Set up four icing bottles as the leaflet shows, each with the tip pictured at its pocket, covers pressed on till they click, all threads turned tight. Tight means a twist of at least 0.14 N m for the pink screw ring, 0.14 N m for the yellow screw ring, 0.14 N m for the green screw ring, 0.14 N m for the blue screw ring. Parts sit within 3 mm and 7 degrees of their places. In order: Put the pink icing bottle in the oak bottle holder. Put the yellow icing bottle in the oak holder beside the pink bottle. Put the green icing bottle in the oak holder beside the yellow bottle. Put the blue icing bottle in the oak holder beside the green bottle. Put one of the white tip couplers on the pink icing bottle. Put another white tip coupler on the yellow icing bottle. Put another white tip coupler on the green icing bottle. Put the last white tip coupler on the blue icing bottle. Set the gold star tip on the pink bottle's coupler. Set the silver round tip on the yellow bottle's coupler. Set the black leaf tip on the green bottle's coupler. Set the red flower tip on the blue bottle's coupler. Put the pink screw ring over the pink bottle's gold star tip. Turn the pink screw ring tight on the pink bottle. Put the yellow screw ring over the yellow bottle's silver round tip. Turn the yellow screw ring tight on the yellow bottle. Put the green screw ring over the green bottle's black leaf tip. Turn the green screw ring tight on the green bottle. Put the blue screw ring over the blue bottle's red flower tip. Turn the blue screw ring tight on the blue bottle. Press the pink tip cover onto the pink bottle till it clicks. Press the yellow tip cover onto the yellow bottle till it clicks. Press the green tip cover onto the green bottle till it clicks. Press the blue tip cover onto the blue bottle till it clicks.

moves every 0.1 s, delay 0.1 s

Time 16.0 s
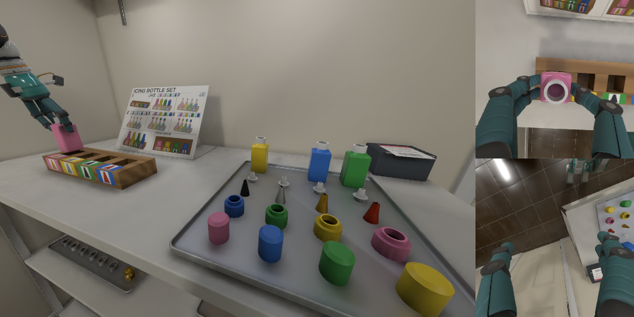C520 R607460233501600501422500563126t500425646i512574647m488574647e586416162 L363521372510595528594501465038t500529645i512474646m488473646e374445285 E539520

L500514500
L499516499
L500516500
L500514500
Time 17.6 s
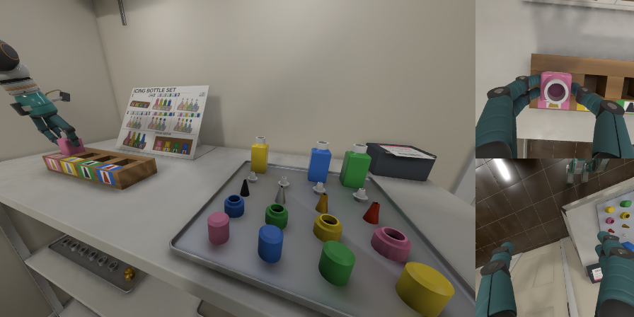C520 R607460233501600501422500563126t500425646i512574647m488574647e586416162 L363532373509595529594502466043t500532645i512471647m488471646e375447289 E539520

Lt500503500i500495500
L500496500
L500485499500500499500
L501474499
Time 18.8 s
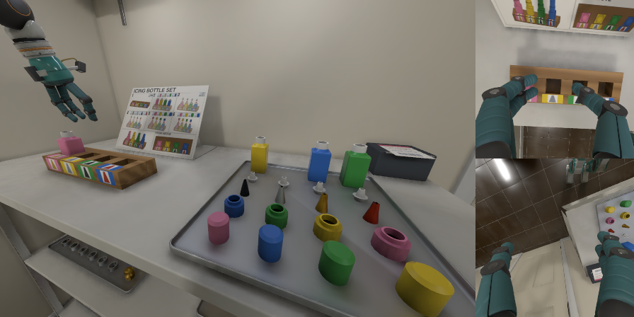C520 R607460233501600501422500563126t500425646i512574647m488574647e586416162 L387512371510595528594500466053t500536645i512465646m488466646e374441281 E539520

L554503496e503503510
L554502496e505503514
L553502496
L553504496
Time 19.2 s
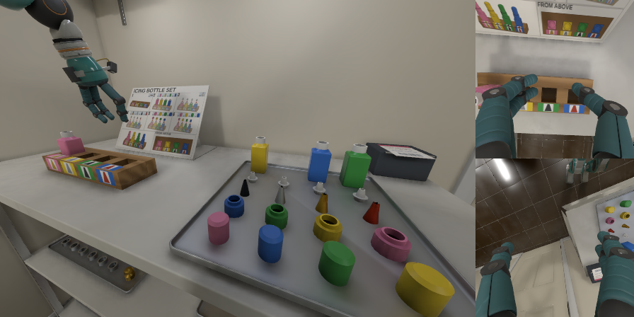C520 R607460233501600501422500563126t500425646i512574647m488574647e585416162 L411513369510595529594500466053t500536645i512465646m488466646e375441285 E539520

L554502496500501500500
L554502496
L553502496
L553503495
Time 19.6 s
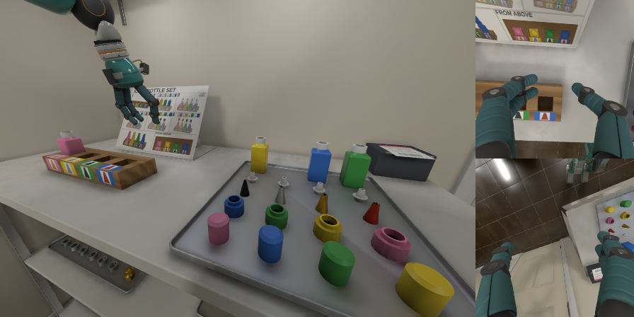C520 R607460233501600501422500563126t500425646i512574647m488574647e586416162 L435514367510595528594500465053t500536645i512465646m488466646e380444295 E539520

L553503496
L554502496
L554502496
L553502496
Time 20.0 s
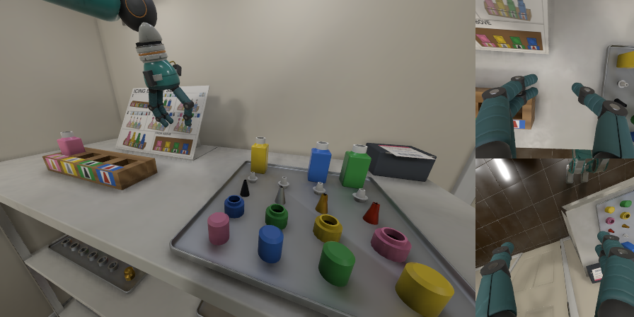C520 R607460233501600501422500563126t500425646i512574647m488574647e586416162 L458515365511595528594500465053t500536645i512465646m488466646e390450308 E539520

L553502496e536512528
L554502496e539511526
L554502496e542511524
L553503496e543510520
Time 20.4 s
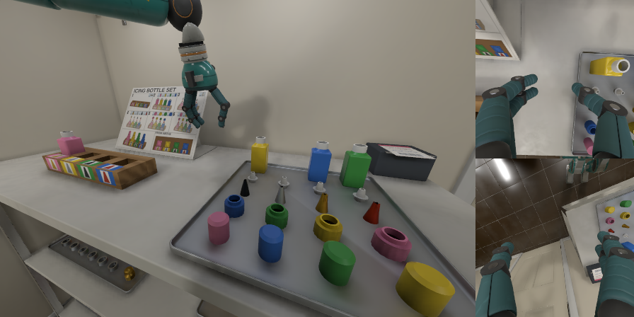C520 R607460233501600501422500563126t500425646i512574647m488574647e586416162 L482516364511595528594500465053t500536645i512465646m488466646e406455321 E539520

L553504496501501500500
L550504497
L541507497
L531505498
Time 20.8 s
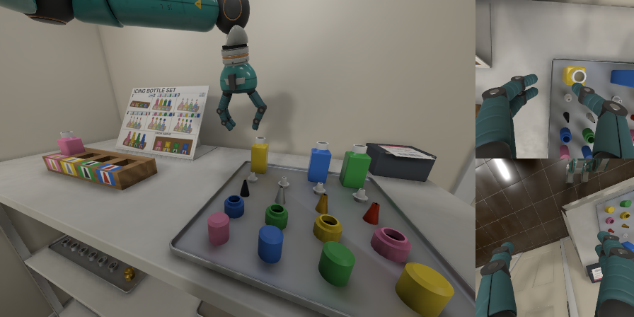C520 R607460233501600501422500563126t500425646i512574647m488574647e586416162 L505518362511595529593501464053t500536645i512465646m488466646e425460328 E539520

L519505498500500499500
L509504499
L504503500
L501502500
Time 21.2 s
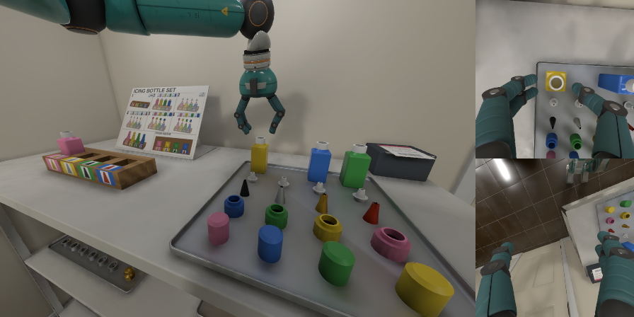C520 R607460233501600501422500563126t500425646i512574647m488574647e586416162 L514520361511595529593500464053t500536645i512465646m488466646e434462330 E539520

hold
L500501500
hold
hold
L500508500
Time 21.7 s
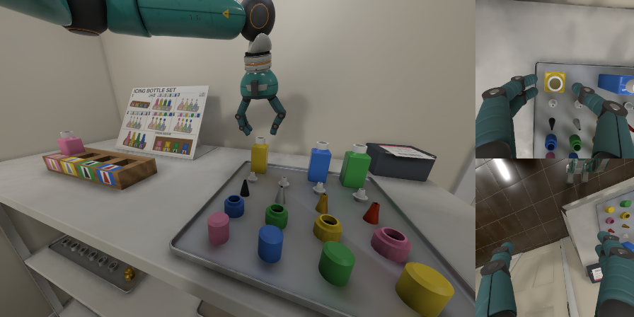C520 R607460233501600501422500563126t500425646i512574647m488574647e586416162 L515521361511595529593500464053t500536645i512465646m488466646e434463330 E539520

L500516501
L500524501
L501526501
L501523500
